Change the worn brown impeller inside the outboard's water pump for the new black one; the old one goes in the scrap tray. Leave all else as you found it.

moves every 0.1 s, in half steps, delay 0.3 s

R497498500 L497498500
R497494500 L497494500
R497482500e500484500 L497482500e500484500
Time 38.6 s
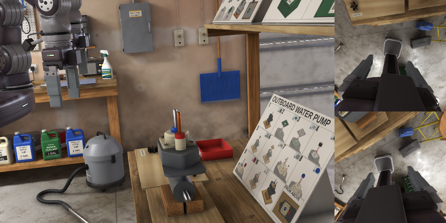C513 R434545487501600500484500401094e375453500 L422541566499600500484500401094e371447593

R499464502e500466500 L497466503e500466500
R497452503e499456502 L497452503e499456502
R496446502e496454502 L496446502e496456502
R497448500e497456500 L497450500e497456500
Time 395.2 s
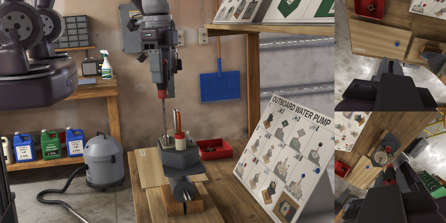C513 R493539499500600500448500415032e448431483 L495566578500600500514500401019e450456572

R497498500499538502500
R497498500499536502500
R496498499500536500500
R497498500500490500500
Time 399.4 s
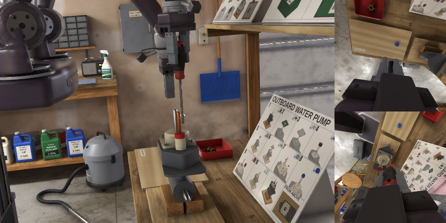C513 R505530520500600500570500571032e454435492 L495566578500600500514500401019e449456572

hold
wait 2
R497500497
hold
R498500499
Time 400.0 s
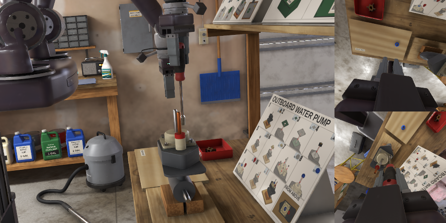C513 R505531520500600500561500579032e454435493 L495566578500600500514500401019e449456572

hold
hold
hold
hold
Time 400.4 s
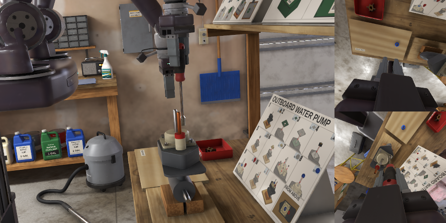C513 R505532520500600500561500579032e454435493 L496566578500600500514500401019e449456572

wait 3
R506502492499498502500
R513508487499496502500
R510512488
R502514494
R497510497
R496506499
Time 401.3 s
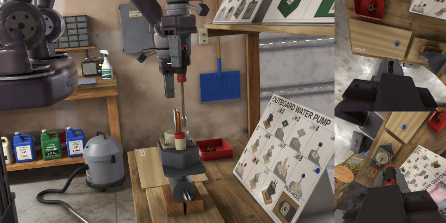C513 R507532519499600499560501580032e456436493 L495566578501600500514500401019e449456572

hold
hold
hold
R498500499
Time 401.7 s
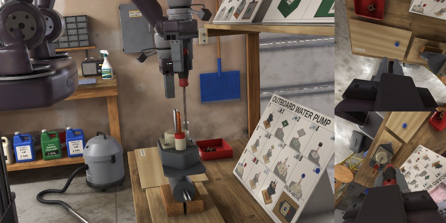C513 R507535518500600499559501580032e457437493 L496566578500600500514500401019e449456572

R500502500
R499504502
R497506500
R497506497
R497506497
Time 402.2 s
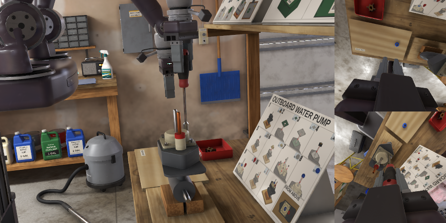C513 R507536518500600499559501580032e458438493 L496566578500600500514500401019e449456572

R498504499
hold
hold
hold
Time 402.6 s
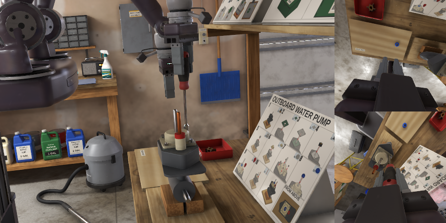C513 R507537518500600499559501580032e458438493 L495566578500600500514500401019e449456572

R496498499501546498500
R496500499501592498500
R497500500500612500500
R497502500500612500500
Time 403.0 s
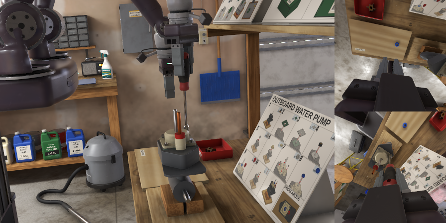C513 R507538518499600499562501579032e459438494 L496566578500600500514500401019e449456572

R497502500500612500500
R497498500500612500500
R497498500501614498500
R497498500501614498500
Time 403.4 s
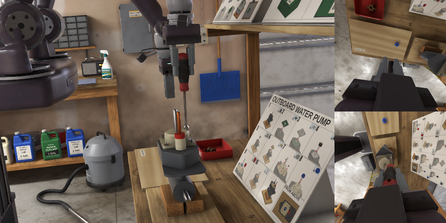C513 R507538518499600499599501510032e459439494 L496566578500600500514500401019e449456572

R498498499501612498500
R498498499501612498500
R499498502501612498500
R499498502501612498500
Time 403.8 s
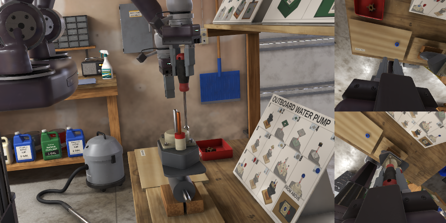C513 R507538518499600500575500434032e459439494 L495566578500600500514500401019e449456572

R499498502501614498500
R498498499501612498500
R498498499501614498500
R498498499503614497500
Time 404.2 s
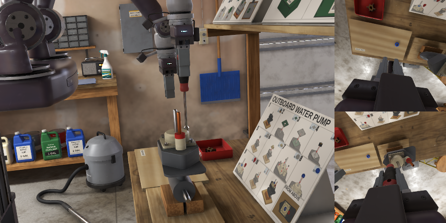C513 R507538518500600500502500400032e459439493 L496566578500600500514500401019e449456572

R497498500501612498500
R499498502500614497500
R499498502500614497500
R498498499501614498500
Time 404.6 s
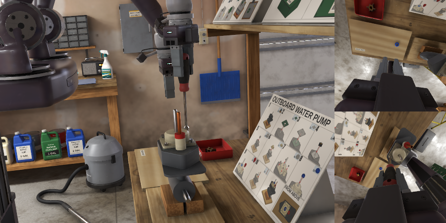C513 R507538518500600501428501431032e458438493 L495566578500600500514500401019e449456572

R498498499503612497500
R498498499501614498500
R500498500500612497500
R498498499500604497500
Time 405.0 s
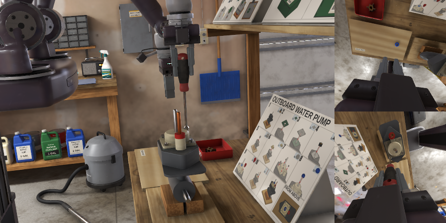C513 R507538518500600500400500507032e458439493 L496566578500600500514500401019e450456572

R497498500500566497500
R498498499501526498500
hold
hold
